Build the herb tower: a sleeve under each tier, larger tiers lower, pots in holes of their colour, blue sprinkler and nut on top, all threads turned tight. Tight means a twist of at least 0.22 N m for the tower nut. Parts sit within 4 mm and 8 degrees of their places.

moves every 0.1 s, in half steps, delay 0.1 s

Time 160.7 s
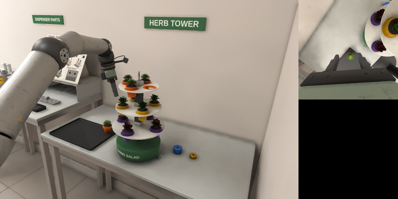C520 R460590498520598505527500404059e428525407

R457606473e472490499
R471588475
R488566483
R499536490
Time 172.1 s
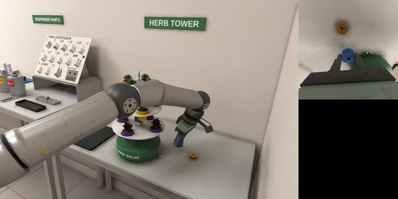C520 R537620452473594520440500420041e482547386

R498370478500506500500
R492370481500512500500
R488370483500520500500
R481370488500526502500
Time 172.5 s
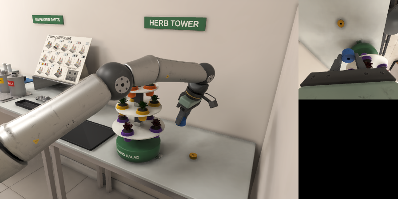C520 R536591448475594523435501424041e477531381

R473372491498528502500
R464376498498528500500
R454378505500530500500
R441384513500532500500
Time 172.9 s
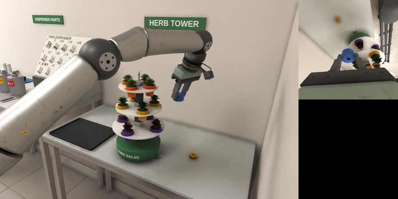C520 R529563447480594527420500440041e468517376

R428394520500532500500
R413410532500532500500
R404428539500532500500
R395454548500526502500
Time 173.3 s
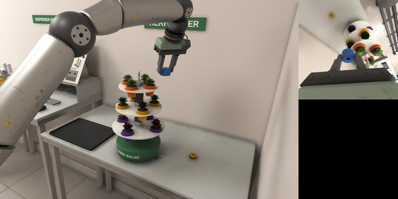C520 R515543451486594531409500459041e456507374

R395478552500518502500
R418508543500510500500e444478502
R447526528
R475522515
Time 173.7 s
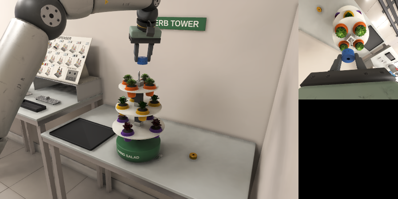C520 R492539461491594533404500473041e440498373

hold
hold
hold
hold
R504504483
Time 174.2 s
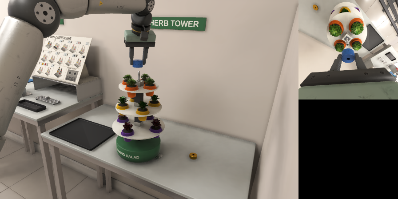C520 R490541462491594533404500473041e439498373

R509508469
R509512469
R506520483
R503522494
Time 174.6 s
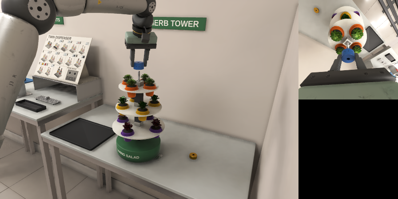C520 R492543457491594533404500473041e438496370

R500518498
hold
R500502500
hold
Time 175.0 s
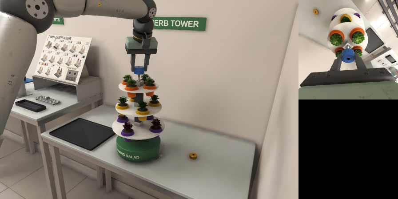C520 R492546457491594533404500473041e438495369

hold
R500520500
R500538500
R500540500
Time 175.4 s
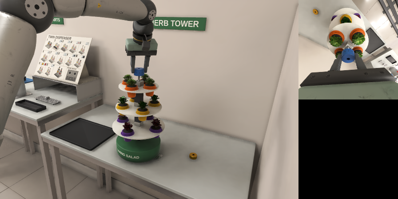C520 R492551457491594533404500473041e438495369

R500530500
R500516500
hold
hold
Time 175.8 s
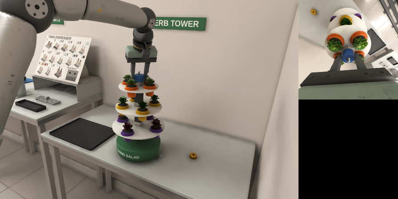C520 R492554457491594533404500473041e438495369

R500502500500500500512
hold
hold
hold
R500486498
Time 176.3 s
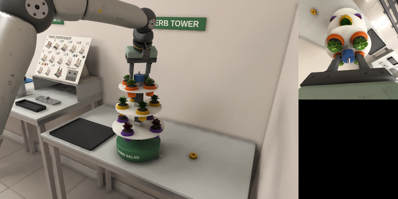C520 R492555457491594533404500473053e438495369

R501458492
R508440479498498500500
R519438468498494498500
R537464454496484496500
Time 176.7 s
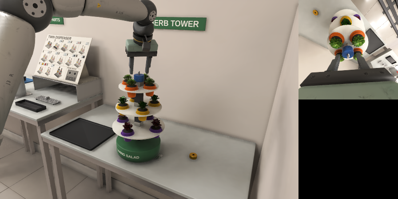C520 R493545454490594532404500472053e439495367

R558504439491472493500
R572546440489466491500
R577572451489462491500
R576586463489462491500
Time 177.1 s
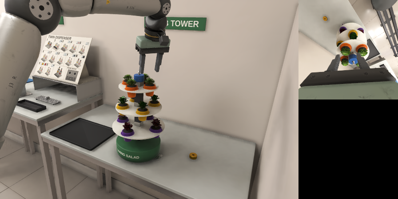C520 R504547443490596526411502455053e444496367

R576596474489466491500
R574600482491468489500
R571602490491468489500
R568602497491468491500
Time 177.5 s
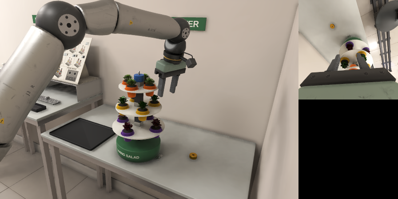C520 R523570436491599514428504430053e458508373

R567604505491468491500e551566541
R565606509491468491500
R562606513491470491500
R560606514491472491500
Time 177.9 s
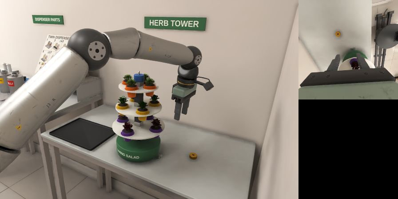C520 R537593438495600505448502415053e470524382

R557608520493476493500
R551610523495484494500
R547610521498492496500
R534598518500496498500
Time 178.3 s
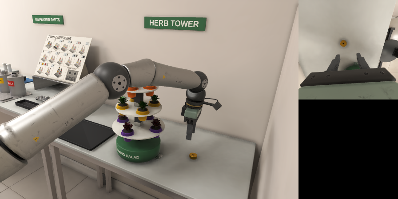C520 R549617442499600500462499408053e480548388

R519576512
R509546507
R502520504
hold
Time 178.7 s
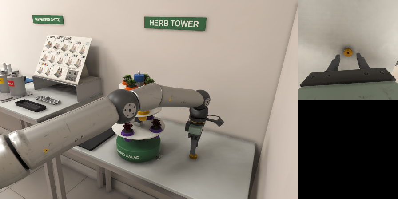C520 R553631444499600499463499407053e483558389

R500498500
hold
hold
hold
R500516500
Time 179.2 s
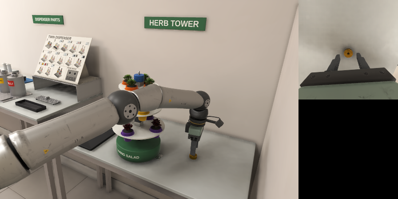C520 R553631444500600500463500407053e483558389

R498532500
R498538500
R500532500
R500518500
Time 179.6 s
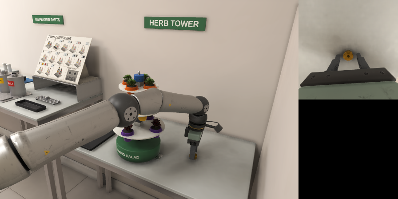C520 R553638444499600500463500407053e483561390

R500506500
hold
R500500502500500498472
hold
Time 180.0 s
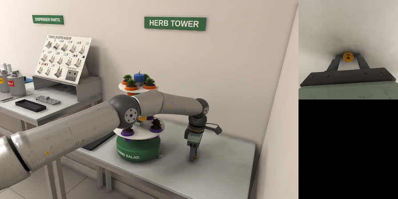C520 R553639444500600500463500407035e483561390

R500500500
hold
hold
R500500500500500500492
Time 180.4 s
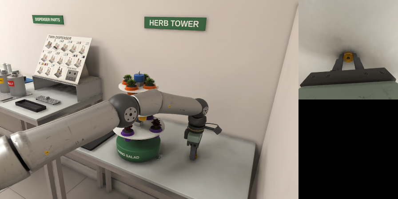C520 R553639444500600500463500407031e483561390

hold
hold
R500470500
R500438498
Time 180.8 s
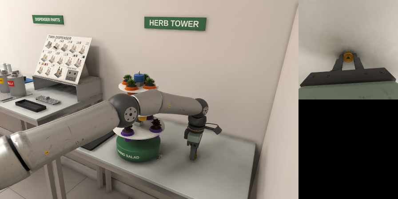C520 R553637444500600500463500407031e483560390

R495404492
R491388487
R486374485500494500500
R480378484500488502500
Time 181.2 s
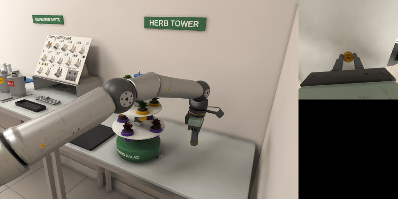C520 R551613442501600500464500407031e480545387

R472380485500480502500
R466380486500472500500
R460382488500468500500e462432486
R455384493498466500500e462440488
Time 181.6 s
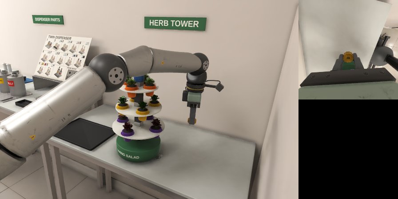C520 R544587439500600500483501401031e473528382

R447388498498466500500e462442486
R440392501500466500500e460444484
R432398505500466502500e456450485
R425402510500466502500
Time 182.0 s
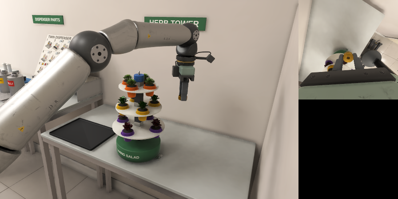C520 R533566438501600500506500400031e466518380

R417410517500464500500
R410418524500464500500
R405430531500464500500
R399442535500464500500
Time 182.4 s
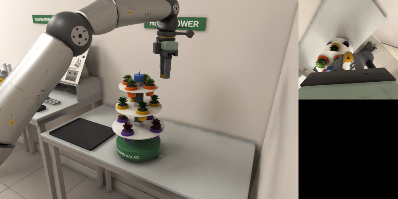C520 R512545443501600500536500407031e453506377

R394460540500472500500
R398480543498480500500
R421504535
R452522523500496502500
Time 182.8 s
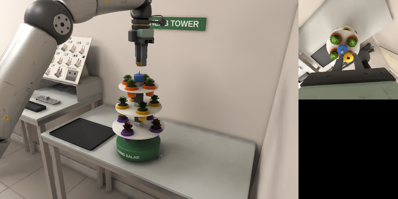C520 R491540452501600499551499414031e443502377

R479518510
hold
R500500500
hold
hold
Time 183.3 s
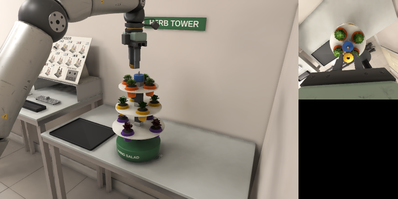C520 R488543453500600500551500414031e442501377

hold
R515506508
R528512515502500500500
R525520511
R511520505
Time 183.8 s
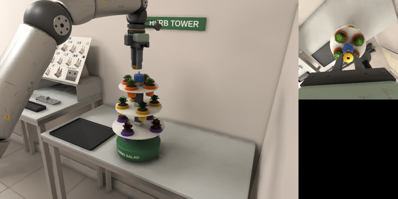C520 R491544455500600500551500414031e444503379

R502520502500500498500
R500518502
R500510500
hold
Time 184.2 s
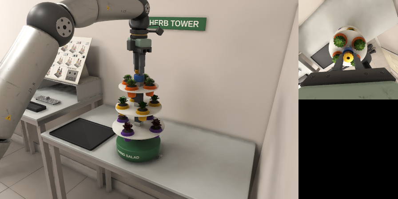C520 R492549456500600501551500414031e445504379

hold
R502502500500546500500
R502502500500590500500
R502502500500604500500
